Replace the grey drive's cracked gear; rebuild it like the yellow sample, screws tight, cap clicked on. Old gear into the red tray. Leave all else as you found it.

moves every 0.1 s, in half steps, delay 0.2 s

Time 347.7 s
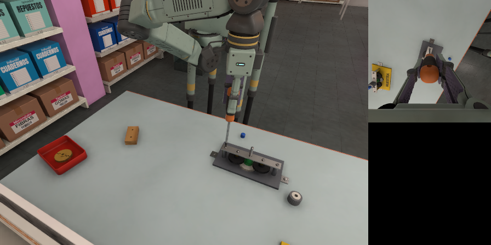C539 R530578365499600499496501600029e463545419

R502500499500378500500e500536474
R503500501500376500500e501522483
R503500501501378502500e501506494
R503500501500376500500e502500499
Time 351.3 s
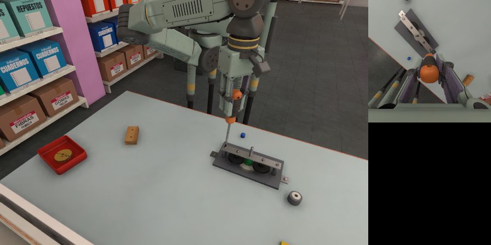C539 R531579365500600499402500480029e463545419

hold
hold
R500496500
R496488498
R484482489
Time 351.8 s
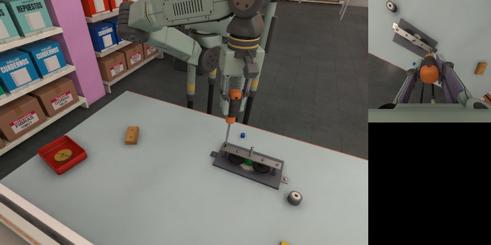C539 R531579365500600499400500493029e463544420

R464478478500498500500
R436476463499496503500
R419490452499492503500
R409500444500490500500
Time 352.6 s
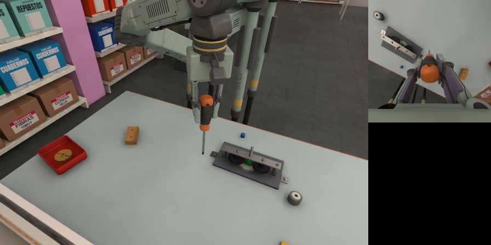C539 R508576351501600500401501486029e460549420

R410510468484490498500
R405514478475490497500
R400518486468492495500
R396526491467494493500e431560571
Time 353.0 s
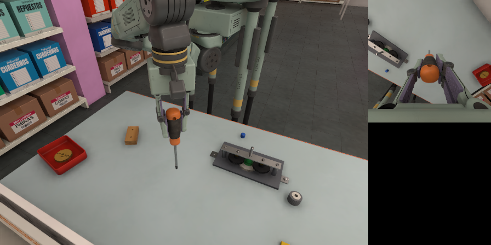C539 R489578342502600493402501479029e453553424

R399532491466494491500e437568569
R404542491467496493500
R415550493470500493500
R437550498475500495500
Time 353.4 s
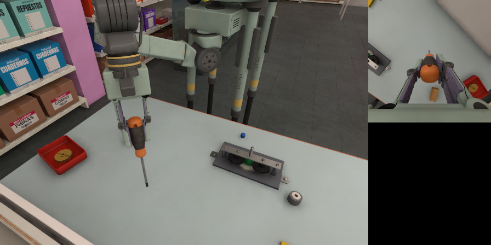C539 R468584340508595470403500475029e440566439

R461546502482500495500
R482534502491500497500
R492526503
R494520513504500502500
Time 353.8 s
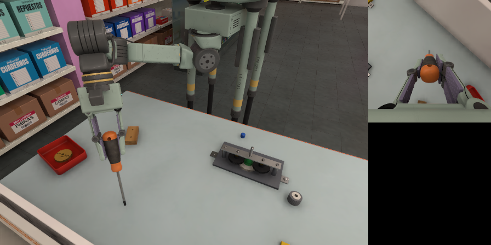C539 R456594339512588455403500475029e435578448

R490524525512500504500
R488536536520500506500
R487544542523502506500
R488550544526502507500
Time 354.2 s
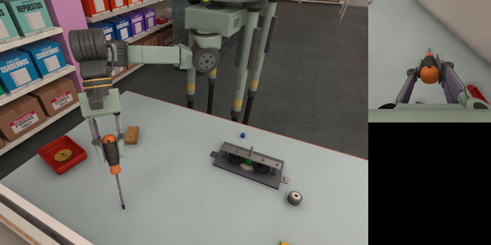C539 R455598343512590457403500474030e434578451

R488554541527500509500
R490556535527500509500
R491558534526500507500
R492558529528502506500
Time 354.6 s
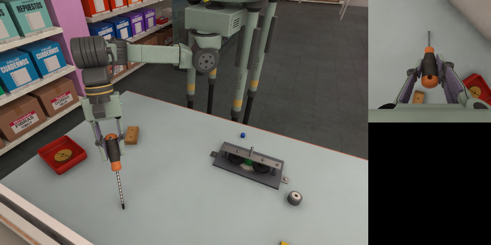C539 R452607352507596472403500474030e433578453

R494558523526502507500
R495554518523500506500
R497548514520500506500
R498538508519500504500
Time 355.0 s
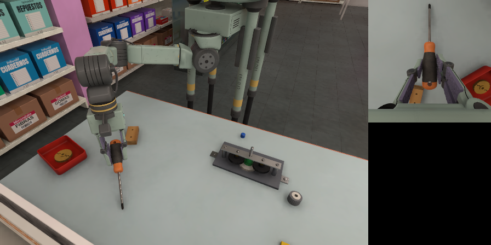C539 R451619357503599488403500475030e434579450

R498526504515500505500
R499516503
hold
hold
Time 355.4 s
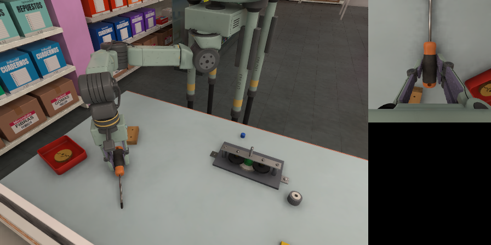C539 R450626358500600499403500474029e435579447

hold
R498500501502500499517
hold
R500500500
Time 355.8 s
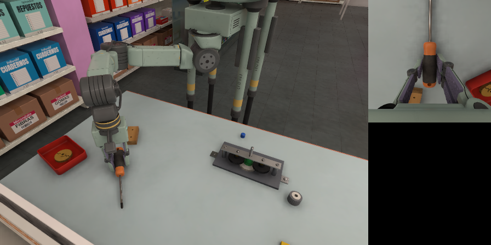C539 R450626359500600499403500474031e435579447

R502500499
hold
hold
R500492500
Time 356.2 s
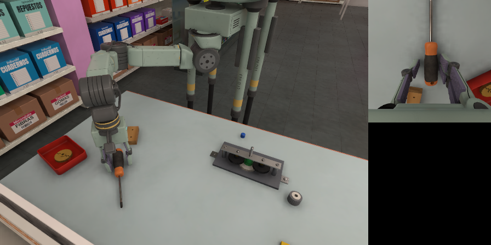C539 R450626359500600500403500474046e435579447

R500480500
R500464500
R500450500e507456500
R509446496500498500497e511448495
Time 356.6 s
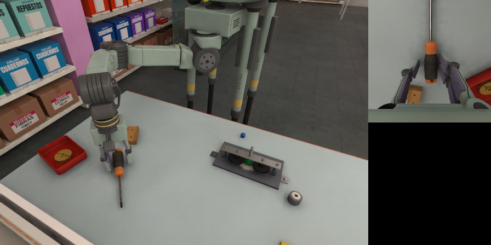C539 R450622359500600500403500474046e435577447

R528450492500494500500
R558462484500488500500
R586476478500482500500
R604486473500480500500
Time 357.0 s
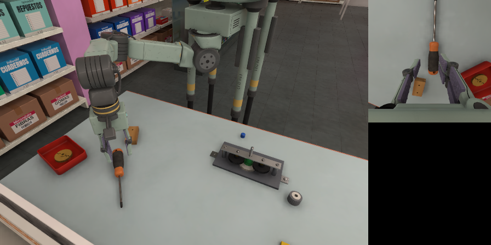C539 R456612357500600500404500470043e438569444

R612492471500478500500
R610496472500478500500
R612500471500478500500
R609502470500478500500
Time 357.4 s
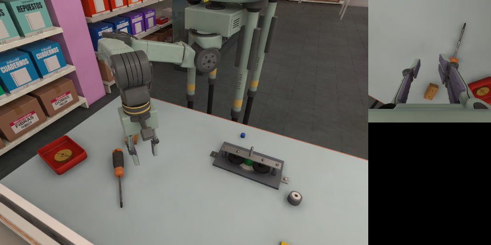C539 R478610352500600500410500456043e443566433

R609502470500478500500
R609500473499478498500
R612500471499478498500
R607502471500480500500
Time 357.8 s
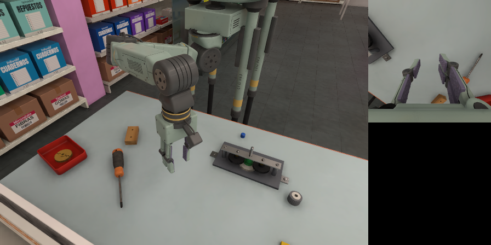C539 R501610346500600500418500442043e452565419

R610502472500480500500
R612500471500478500500
R612500471499478498500
R610500472499478498500
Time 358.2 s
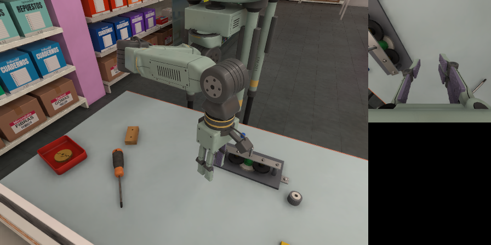C539 R524611340499600500428500431043e465564406

R610500472499478498500
R609502470500478500500
R612504471500478500500
R607510471497478499500
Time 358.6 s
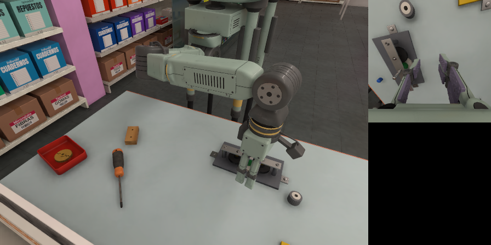C539 R547611334500600501440500420043e482565394

R601516473497480499500
R586524478499484498500
R557530485499488498500
R523524492
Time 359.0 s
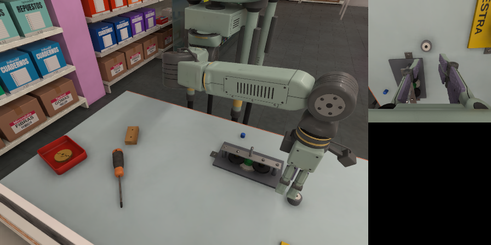C539 R568614329500600501452500412043e501567387

R507514496
hold
hold
hold
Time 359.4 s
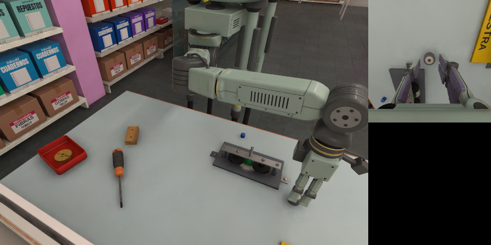C539 R571617328500600500454500411043e503569386

R499506503
R499514503
R501526502
R500534500
R500532500
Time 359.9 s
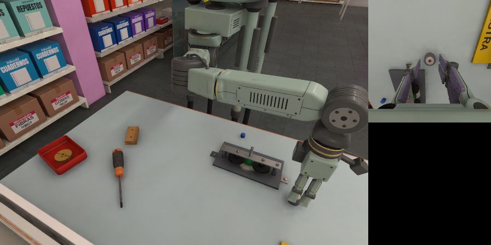C539 R571619328500600500454500411043e503570386

R500524500
R500514500
hold
hold
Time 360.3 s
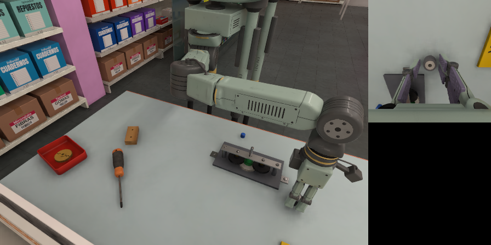C539 R572625328500600500454500411043e502572385

R500500500500500500483
hold
hold
hold
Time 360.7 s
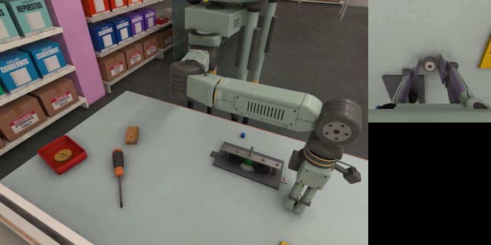C539 R571625328500600500454500411038e502572385

hold
hold
hold
R500498500500500500496
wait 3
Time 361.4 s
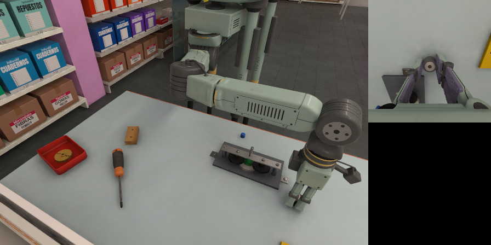C539 R571625328500600500454500411029e502572385

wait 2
R500492500
R498480501
R498452504
R492426510
R482412524
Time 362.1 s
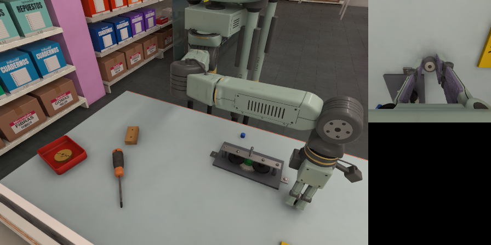C539 R571623328500600500454500411029e502570386

R469414537e469462518
R459430550
R453448556
R460468549
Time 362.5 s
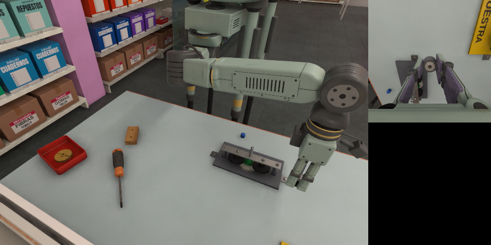C539 R567605334501600499454499411029e496562390

R471484536
R474492533
R468490539
R456492554
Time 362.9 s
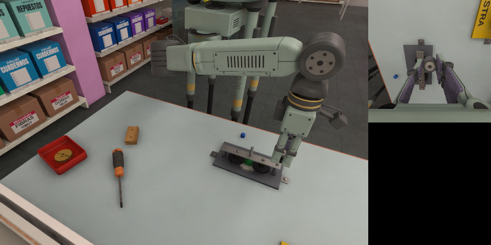C539 R559599343500600499454500411029e486559394

R449498564
R458512553
R474522533
R488524515
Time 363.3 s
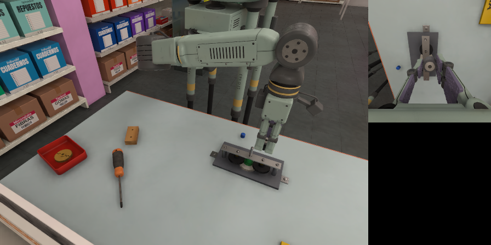C539 R550598354501600499454499411029e474559401

R495518503
R500510500
hold
hold
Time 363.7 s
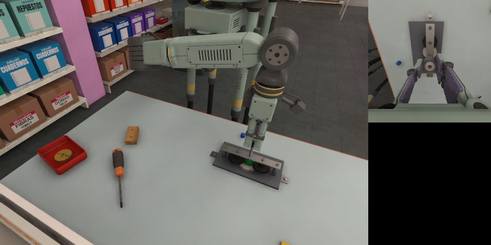C539 R548602357500600500454500411029e471561402

hold
R502502499
R502506499
R502510499
R500514500
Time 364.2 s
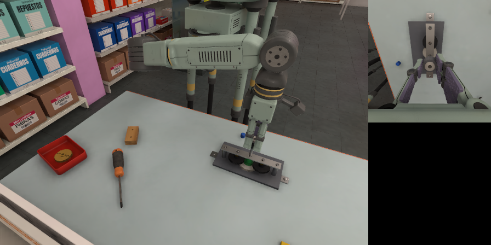C539 R548603357500600500454500411029e472561402

R500522500
R500526500
R500530500
R500530500
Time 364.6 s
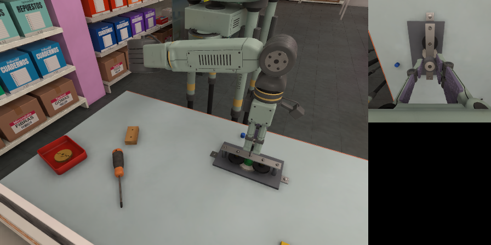C539 R548607357500600500454500411029e471563402

R500526500
R500520500
R500510500
hold
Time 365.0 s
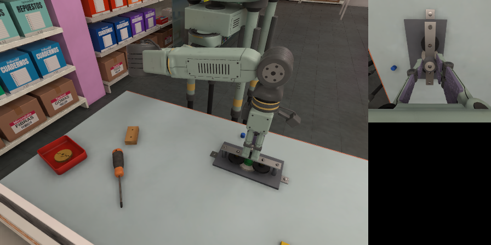C539 R548612357500600500454500411029e470565401

hold
R500500500500500500511
hold
hold
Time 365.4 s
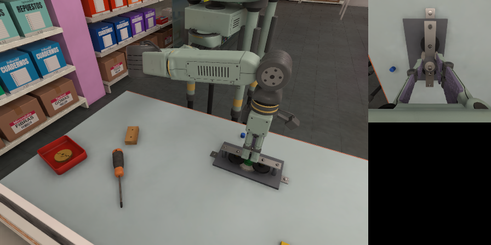C539 R548613357500600500454500411029e470565401

hold
R500498500
R500486500
R500472500
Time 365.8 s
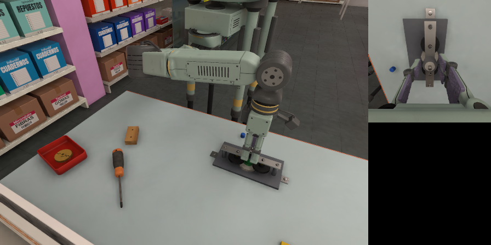C539 R548613357500600500454500411040e470565401

R500458500
R501448502500500500489
R501450516
R505464537e497486509
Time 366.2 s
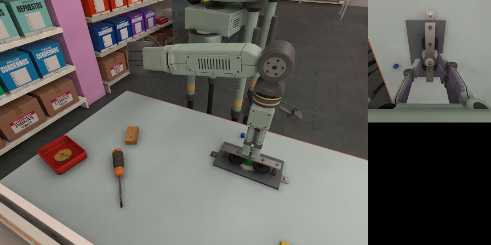C539 R548605357500600500454500411040e471561402

R508486564
R509504580
R507512569
R504512550
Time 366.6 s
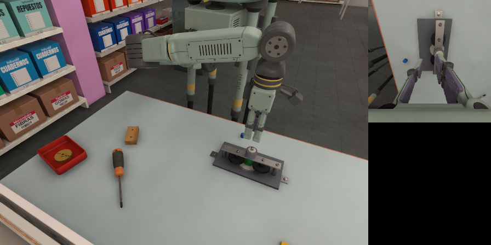C539 R549601369500600499454500411029e468559405

R506520551
R507534567
R509554573
R508572568
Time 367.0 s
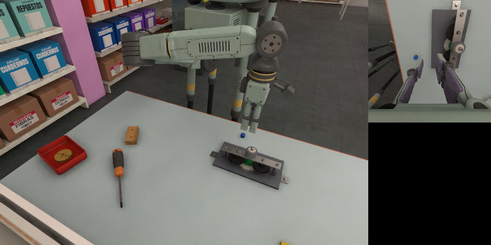C539 R550605380500600499454499411029e465559408

R504568543
R501550521
R502528506
hold
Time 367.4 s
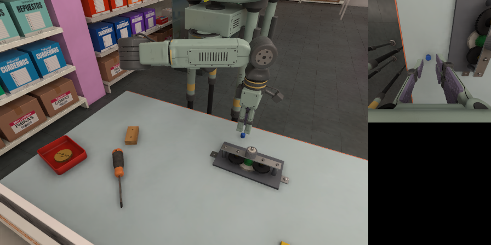C539 R551618390500600500454500411029e463564408

hold
hold
R501508502
R501518502
R501528502
